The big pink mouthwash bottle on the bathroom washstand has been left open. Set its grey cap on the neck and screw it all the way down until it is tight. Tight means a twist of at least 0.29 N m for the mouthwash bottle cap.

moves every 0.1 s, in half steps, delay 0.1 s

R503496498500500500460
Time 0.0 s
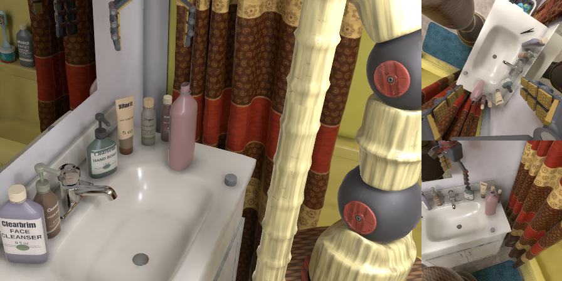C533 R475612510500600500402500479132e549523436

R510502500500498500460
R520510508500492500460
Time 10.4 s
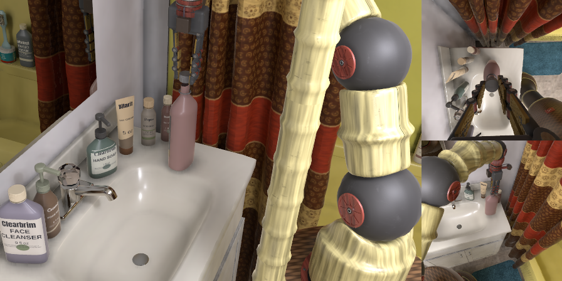C533 R493651559500600500596500471031e541543472

R503508498
R503508498
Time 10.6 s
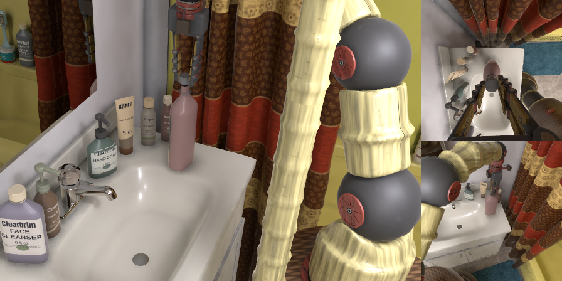C533 R493652559500600500596500471031e541544472

R503508498
R502508499
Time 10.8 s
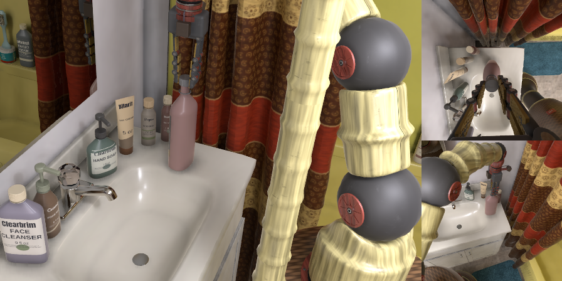C533 R493653559500600500596500471031e540544472

R502508499
R503506498
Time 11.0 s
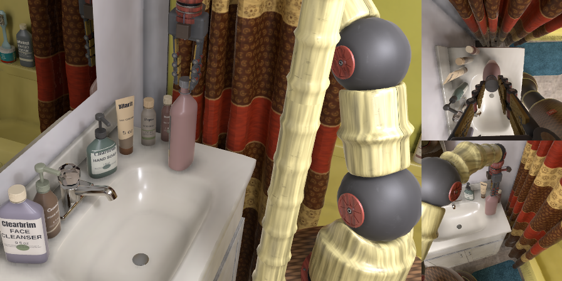C533 R493655559500600500596500471031e540545473

R503504498
R503502498
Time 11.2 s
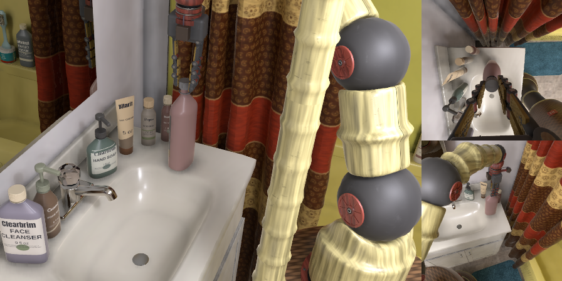C533 R493656559500600500596500471031e540545473

R503504498
R503504498
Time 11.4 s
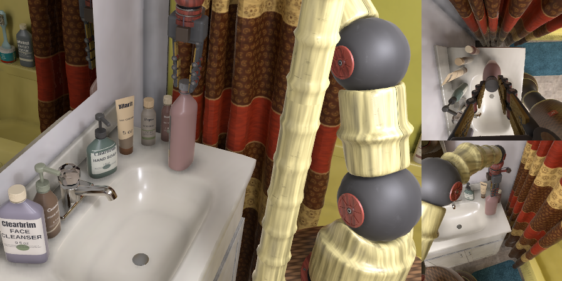C533 R493657559500600500596500471031e540545473

R503496498
hold
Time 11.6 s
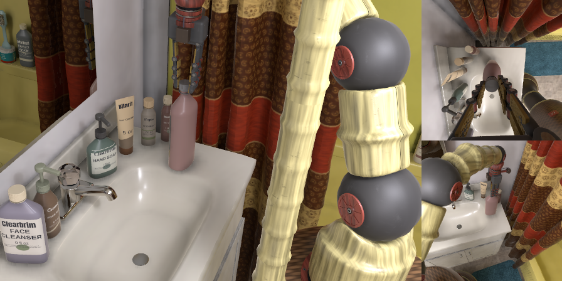C533 R493657559500600500596500471031e540545473

hold
hold
hold
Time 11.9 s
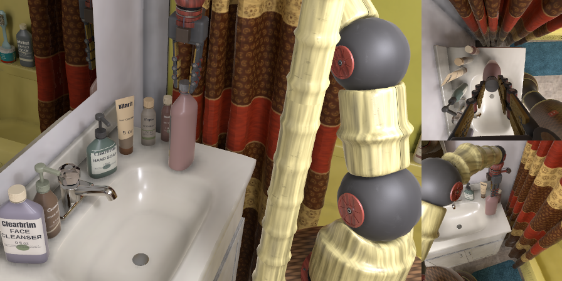C533 R493657559500600500596500471031e540545473

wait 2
R502500496500512500500
R502506496500526500500
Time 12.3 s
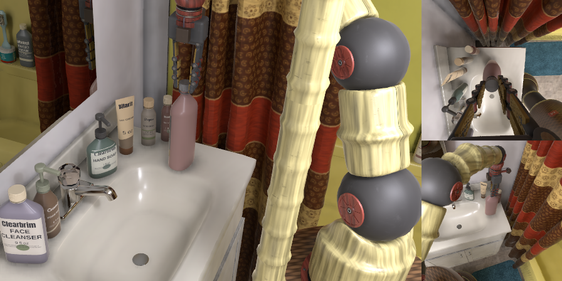C533 R493657559500600500596500470031e540545473

R503512498500548500500
R503518498500570500500
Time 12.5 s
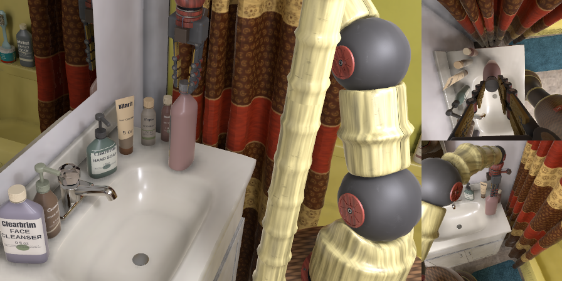C533 R493657559500600500591500459031e540545473

R502524496500582500500
R502528496500584500500
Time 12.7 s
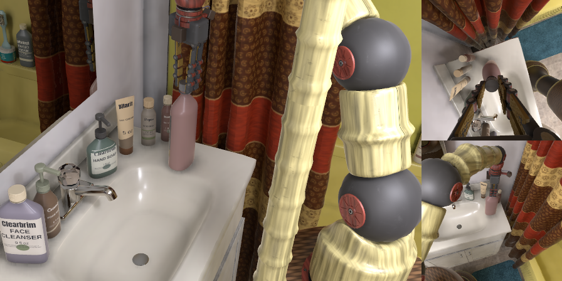C533 R493657559500600500576500435031e540546474

R502532496500586500500
R505534497500586500500
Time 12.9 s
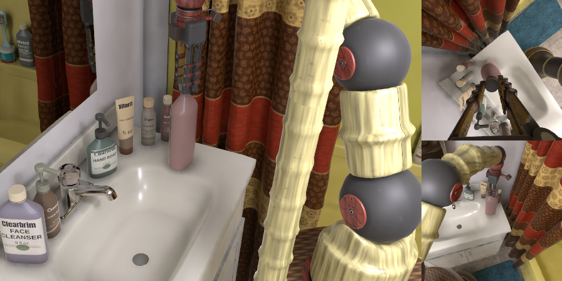C533 R493657559500600500552500414031e540546474

R505534497499586498500
R504534495499584498500
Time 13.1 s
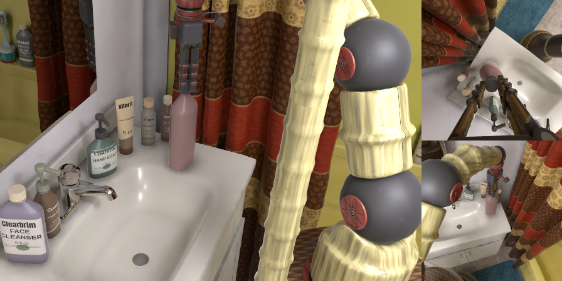C533 R493657559500600500522500402031e539546475

R505534494499584498500
R507534493497586499500
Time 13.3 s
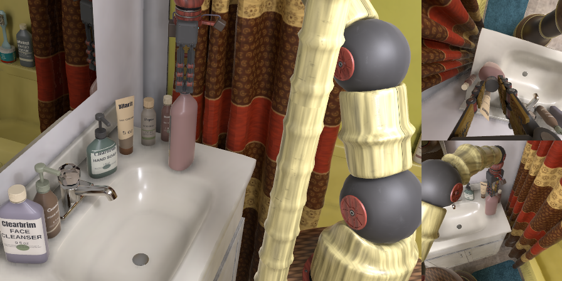C533 R493657559501600500491500400031e539547475

R507534493497586499500
R504534492497586499500
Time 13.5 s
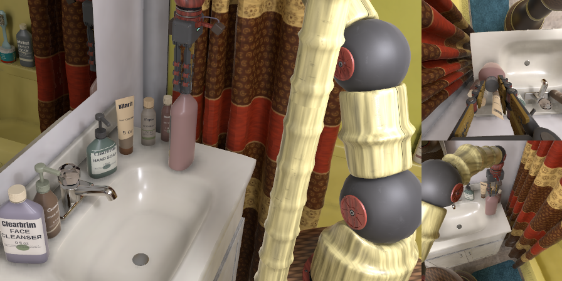C533 R493657559500600500467500405031e539547475

R506534491497584499500
R506534491497584499500
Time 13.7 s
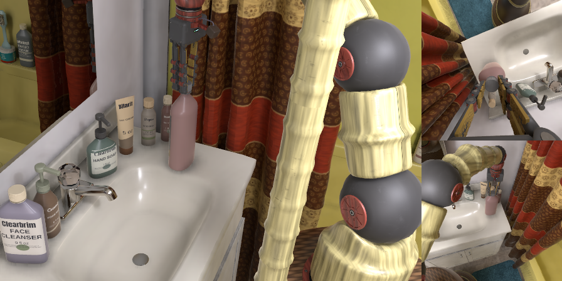C533 R493657559500600500433500426031e539547475

R506534491497586499500
R505534489497586499500
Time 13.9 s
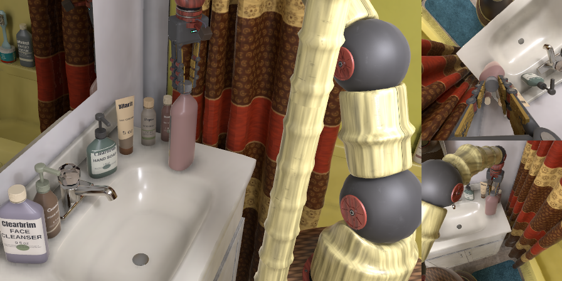C533 R493657559500600500418500443031e539547475

R505534489497586499500
R505534489497584499500
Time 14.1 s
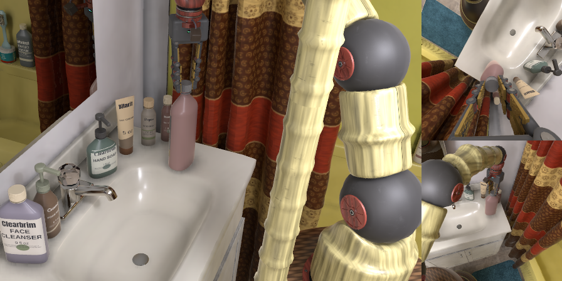C533 R493657559500600500404500472031e539547475

R505534489498584501500
R506534491498586501500
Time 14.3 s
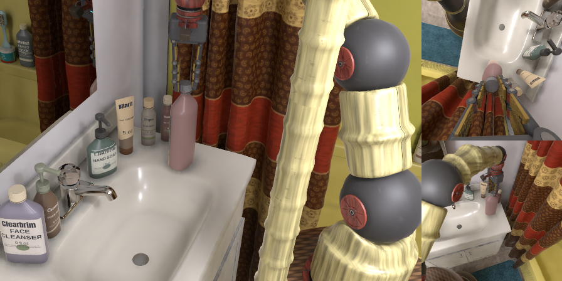C533 R493657559500600499400500503031e539547475

R506534491497586499500
R505536489497586499500
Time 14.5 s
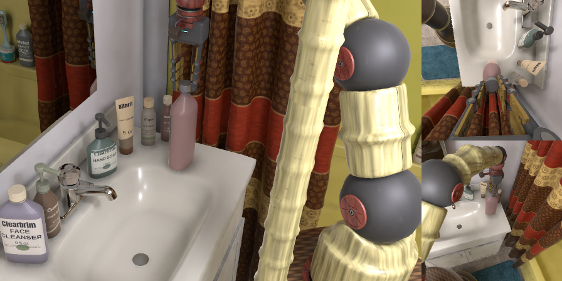C533 R493657559500600499406500534031e539547475

R505534489499586498500
R506534491497584499500
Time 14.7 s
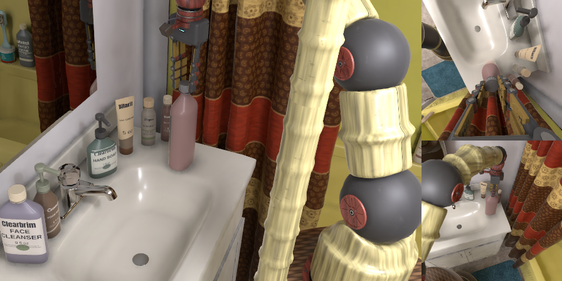C533 R493658559500600499427500568031e539547475

R506534491497584499500
R506536491499578498500
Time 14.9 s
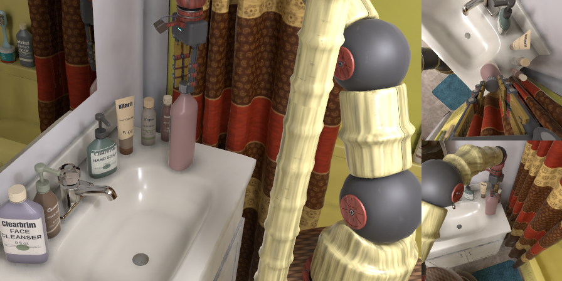C533 R493658559500600499451501587031e540547475

R506534491499560498500
R506534491497538499500
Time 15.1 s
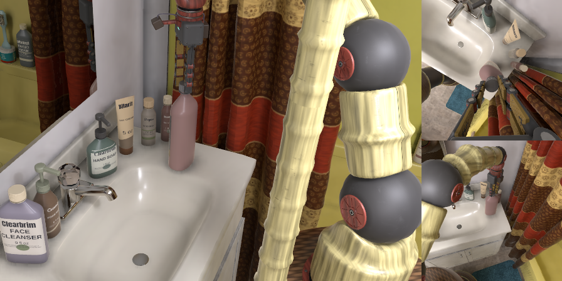C533 R493658559500600499476501597031e540547475

R506534491497518499500
hold
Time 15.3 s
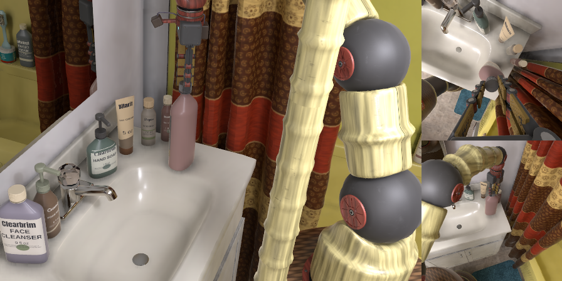C533 R493658559500600499486501599031e540547475

hold
R506536491497506499500
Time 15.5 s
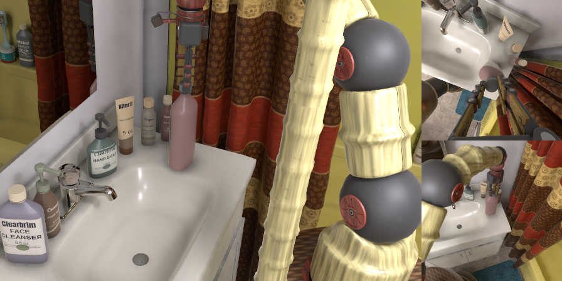C533 R493658559500600499488501599031e540547475

R506540491497518499500
R506544491497528499500
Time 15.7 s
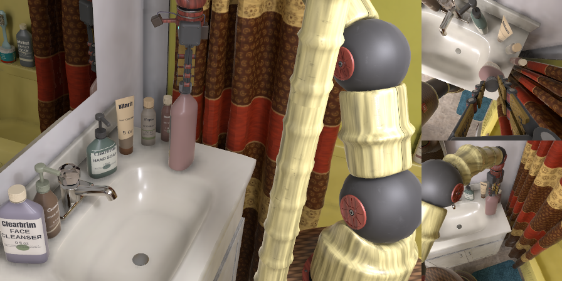C533 R493658559500600499490501599031e540547475

R506548491497532499500
R506548491497530499500
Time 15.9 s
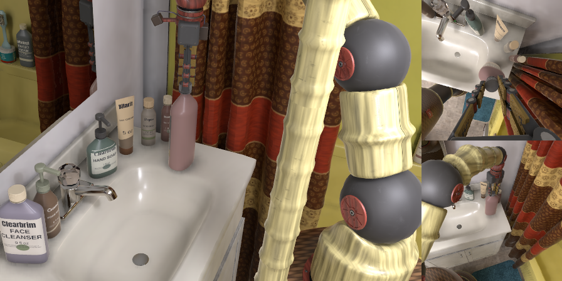C533 R493658559500600499503501600031e540547475

R506550491497528499500
R505550489497524499500
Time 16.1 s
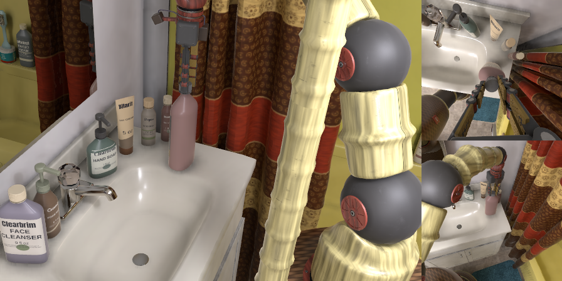C533 R493658559499600499511501599031e539547476

R507550488497522499500
R507550488496518498500
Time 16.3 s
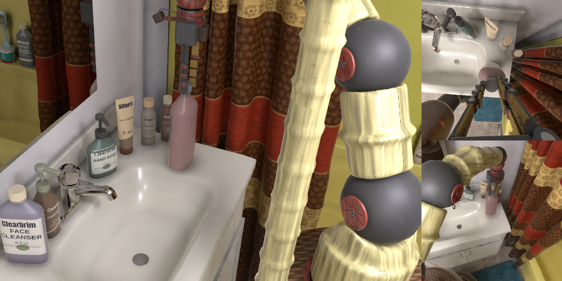C533 R493658559499600499522501597031e539547476

R508550490496514498500
R508550490496512498500
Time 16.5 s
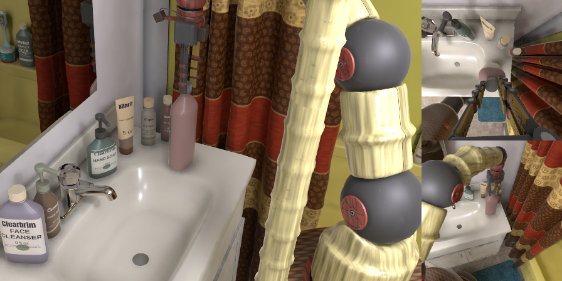C533 R493658559499600499528501596031e539547476

R507550488496510498500
R507550488496508498500
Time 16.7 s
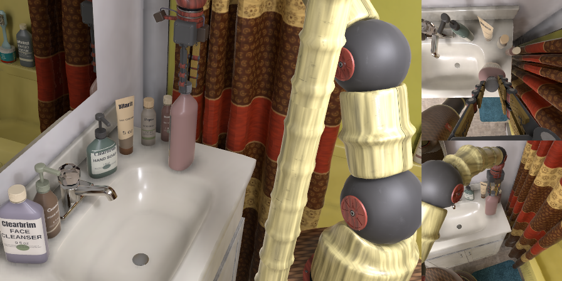C533 R493658559499600499530501595031e539547476

R507550488496506498500
hold
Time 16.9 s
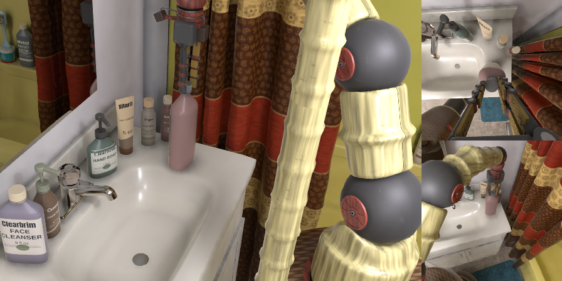C533 R493658559499600499533501595031e539547476

hold
R506538491
R504526492499504498500
R504514495500504500500
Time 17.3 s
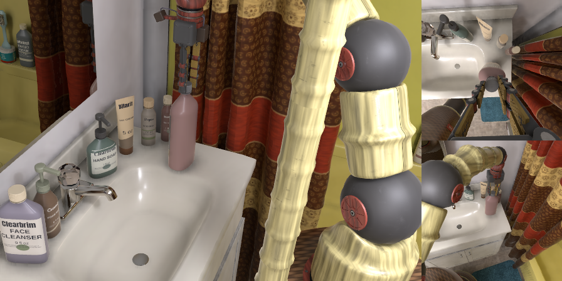C533 R493658559500600499533501594031e539547476

R504506495
R504504495
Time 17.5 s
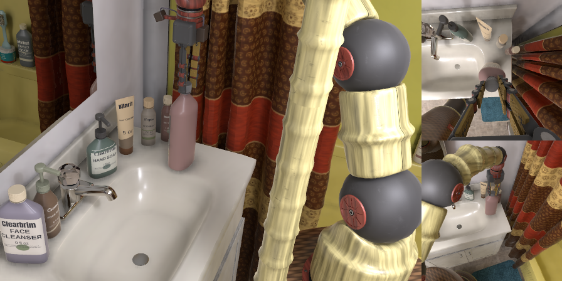C533 R493658559500600499534501594031e540547475

hold
hold
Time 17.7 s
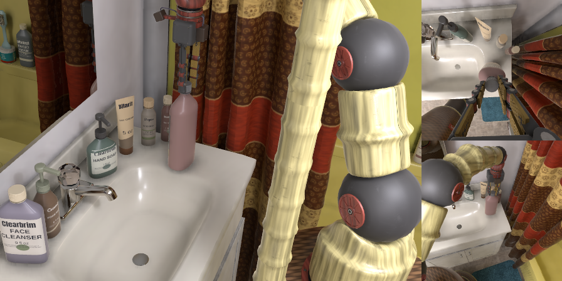C533 R493658559500600499534501594031e540546475

R504498495501500502520
R504494495
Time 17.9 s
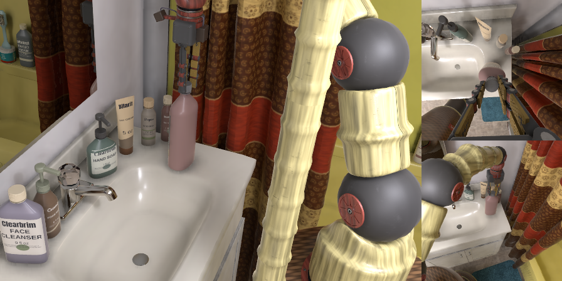C533 R493658559500600499534501594031e540546474

hold
R503494498
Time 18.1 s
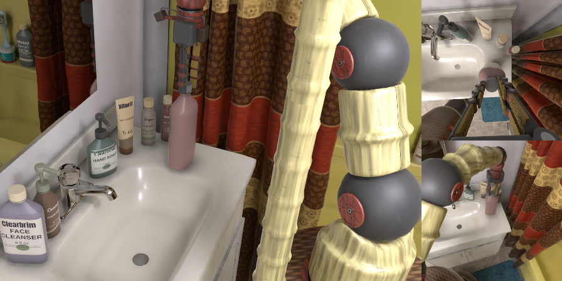C533 R493658559499600499534501594031e540545474

R503494498
hold
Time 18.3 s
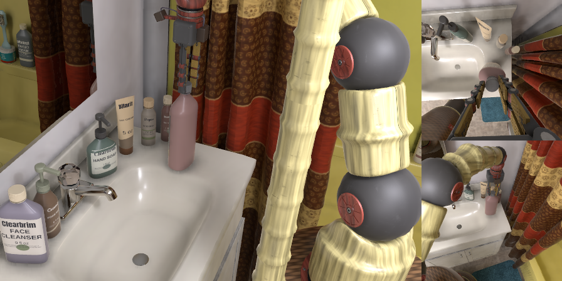C533 R493658559499600499534501594035e540545474

hold
hold
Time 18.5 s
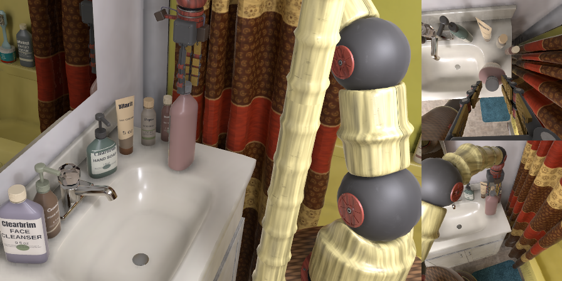C533 R493657559499600499534501594050e540545474

hold
hold
R503484498
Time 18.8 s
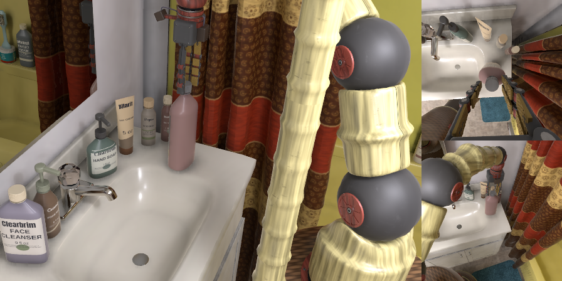C533 R493657559499600499534501594052e540545474

R503466498
R503446498
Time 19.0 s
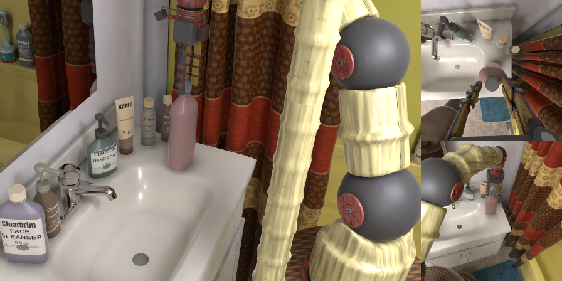C533 R493656559499600499534501594052e541545473

R504432495
R511424480
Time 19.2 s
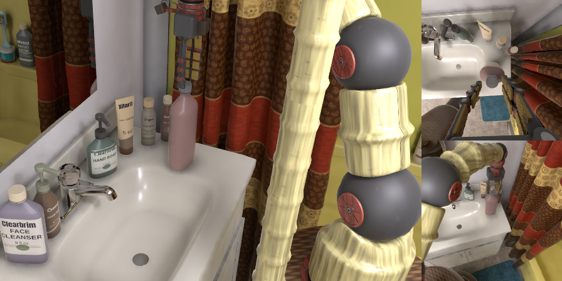C533 R493653559499600499534501594052e541543472

R521428464
R529446451
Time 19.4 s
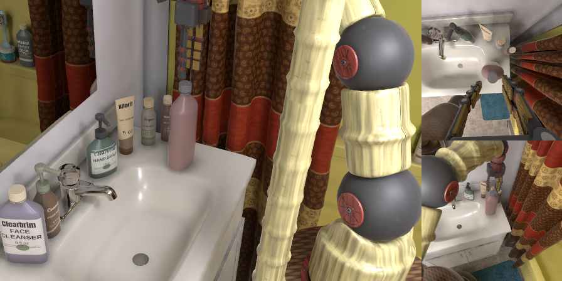C533 R494643557499600499534501594052e543540469

R532466447
R526482456
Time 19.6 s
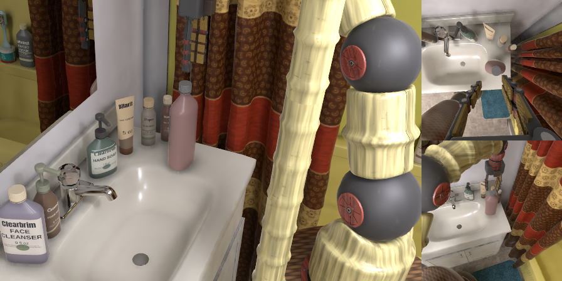C533 R497637552499600500534500594052e546535463

R517488472
R508494487
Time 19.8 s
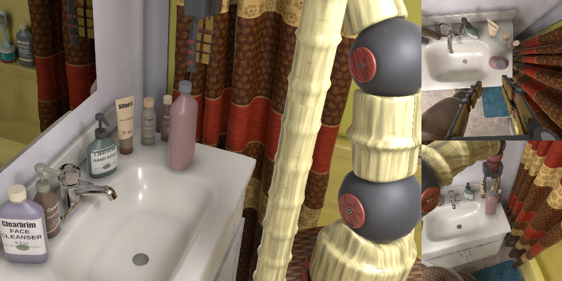C533 R499635548499600500534500594052e548532459

hold
R503498498
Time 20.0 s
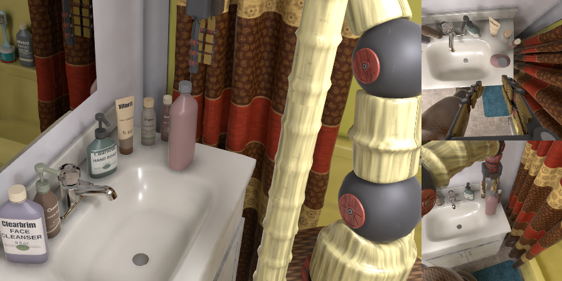C533 R500635546499600500534501594052e549531458

hold
hold
